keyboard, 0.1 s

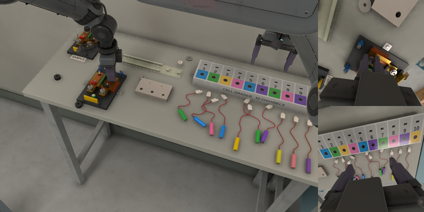R 374 634 718, 0 100 0, 94 0 -33, 94. L -158 772 784, 1 100 0, 1 0 -100, 16. Base. Camera 819, 2 77 64, 100 -2 0

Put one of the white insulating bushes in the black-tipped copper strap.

L> z10
